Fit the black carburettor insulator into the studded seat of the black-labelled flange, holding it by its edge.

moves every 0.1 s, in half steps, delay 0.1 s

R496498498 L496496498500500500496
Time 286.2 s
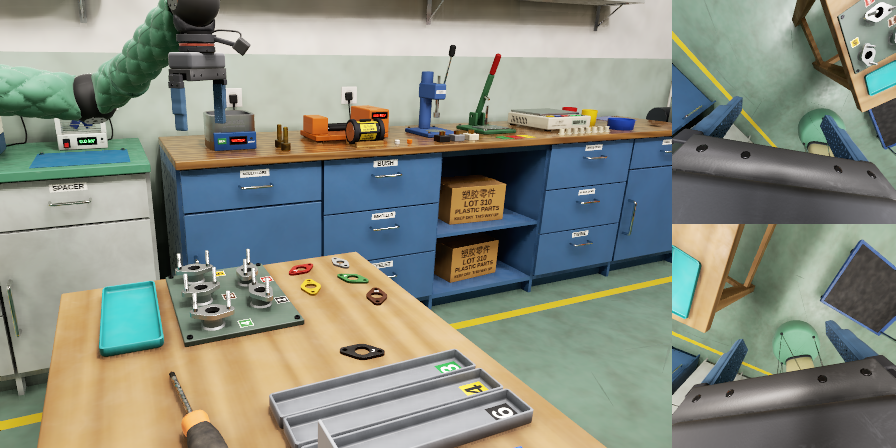C518 R381528357500600500463500407110e318514255 L440530498500600500463500407110e352523575

L506500486e520506484
L522504468500498500489e536502472
L539510446500494498500e553502455
L553514427500494498493e565498443
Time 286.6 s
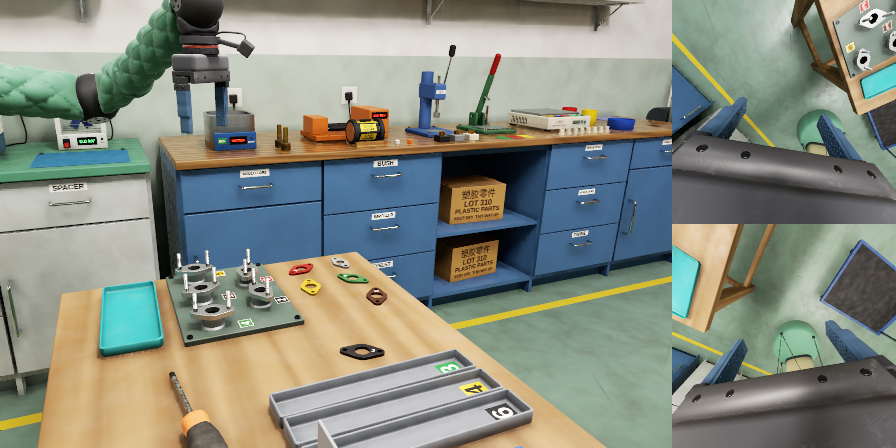C518 R381528356500600500463500407110e318514255 L444532494500600500464500407099e355523573

L559516421500494500500e571488437
L561516417500492500492e571476435
L559516419500492498500e569486429
L559516419500492498493e567504421
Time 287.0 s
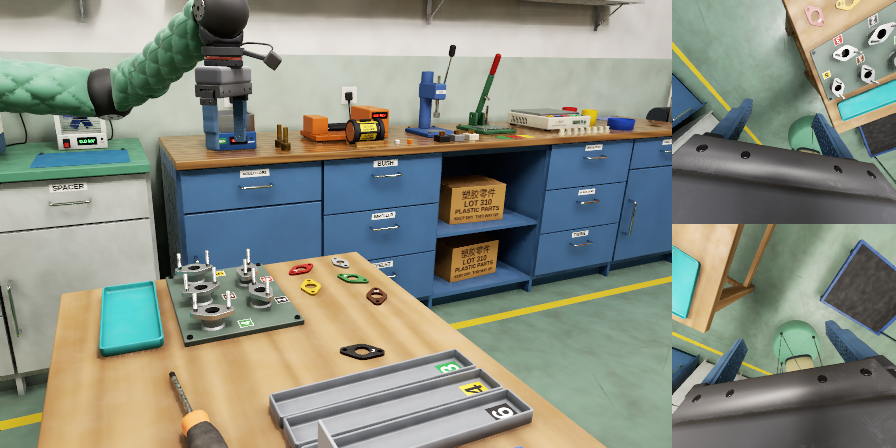C518 R381528356500600500463500407110e318514256 L457536477499600500470500405084e368519561

R496496500 L561518417500494498500e569508413
L561518419500494498493
L561518417500492498500
L561518415500492498493
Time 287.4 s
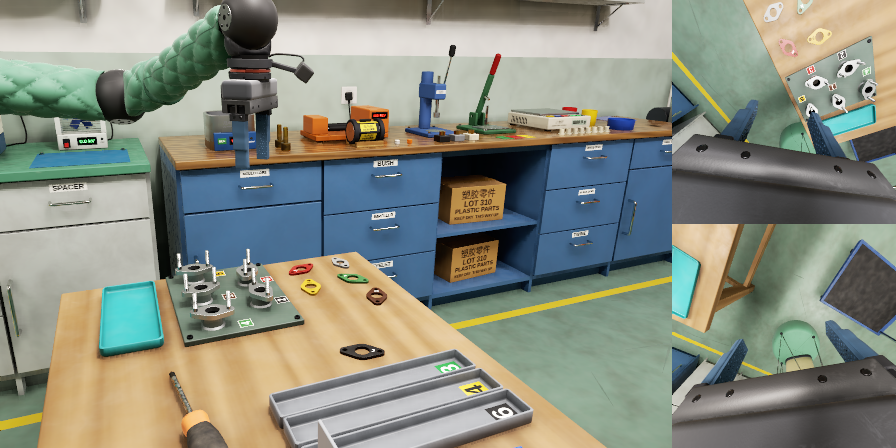C518 R381528356500600500463500407110e318514256 L473541457499600500475500403070e385520541

L561518415500492498500
L561518417500492498494
L557518421500494498500e547506395
L551514431500494498497e539502404
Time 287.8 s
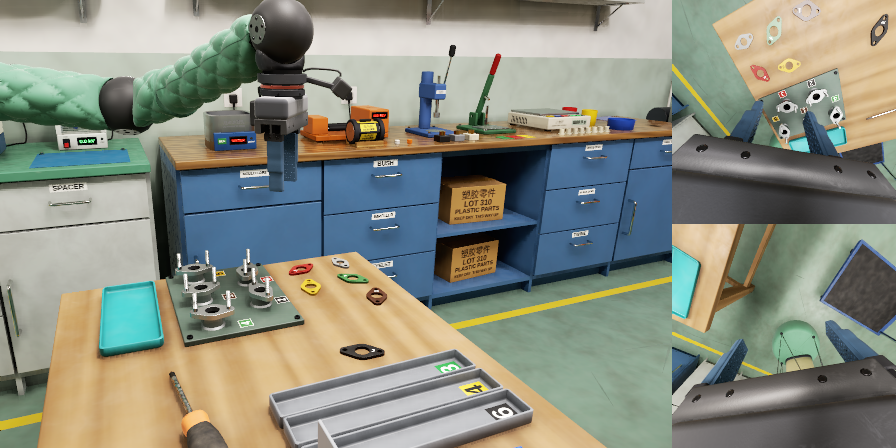C518 R381528356500600500463500407110e318514256 L487546439499600501481501402057e395522521

L541510444e533500414
L531510456498496498500e523502432
L518504474
L506500490
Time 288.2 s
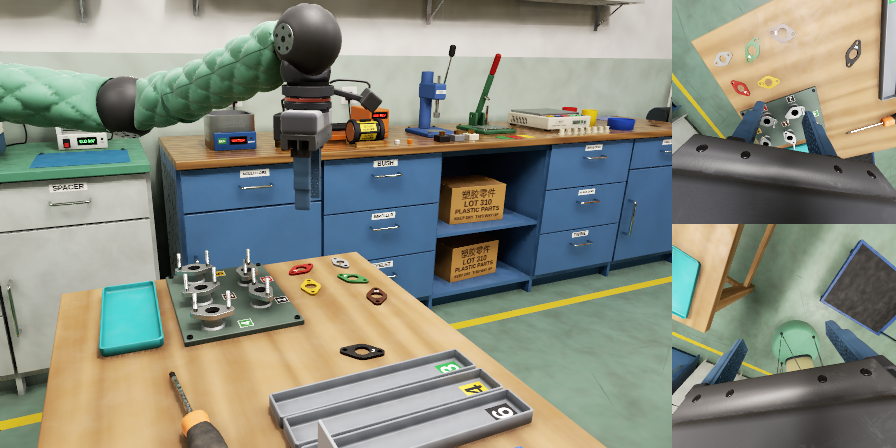C518 R381528356500600500463500407110e318514256 L494548429500600500484500401054e399521509

hold
L496496500
hold
R498498498
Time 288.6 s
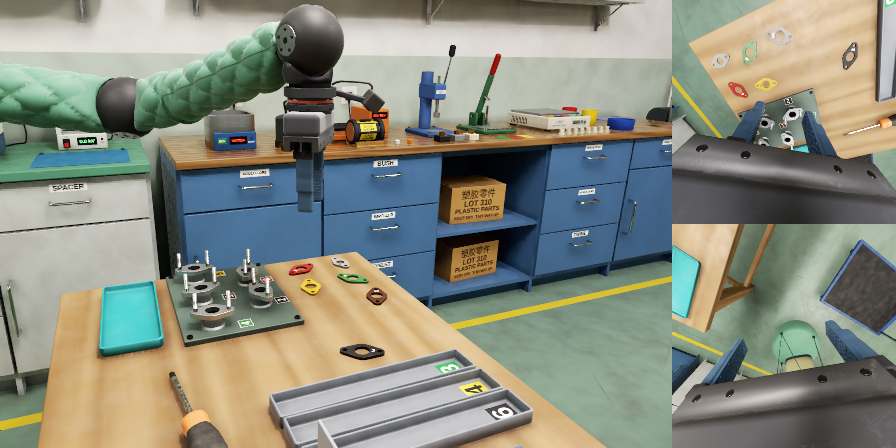C518 R381528357500600500463500407110e318513256 L494548429500600500483500401054e399521509

hold
L496494498
L494492498
hold
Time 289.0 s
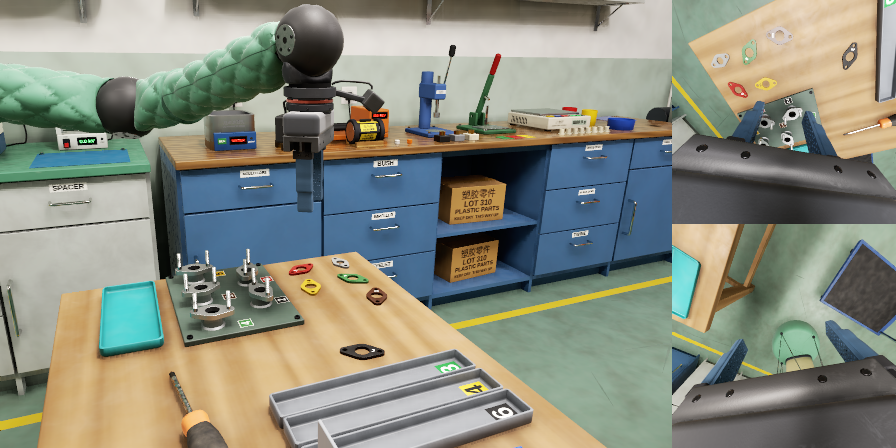C518 R381528356500600500463500407110e318514256 L494548429500600500484500401054e399521509

hold
L498496500
L500498496
L508504478502498500500
L517512456502496500500
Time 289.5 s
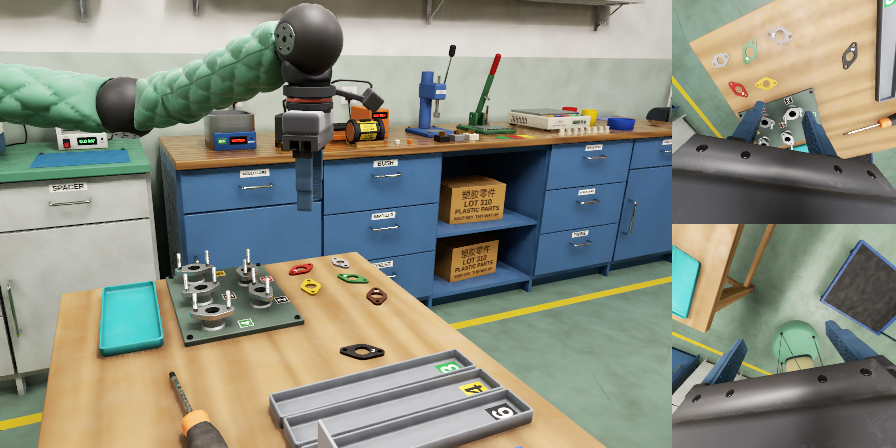C518 R381528356500600500463500407110e318514256 L494548429500600500484500401054e399521509

L529520432500496500500
L537526416500496500500
L539532410500494500500
L537536414500494498500
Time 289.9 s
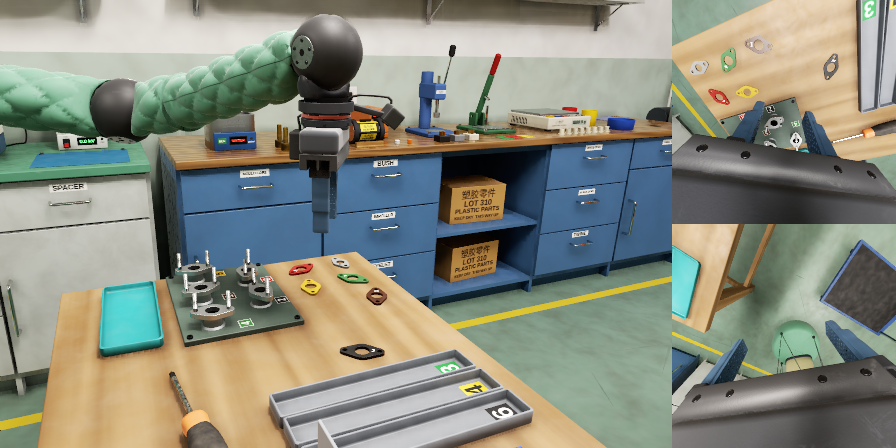C518 R381528356500600500463500407110e318514256 L502554413499600500487500401054e404521487

L535546420500494498500
L531558428500494498500
L523568446500496498500
L514568466500496498500e497512412
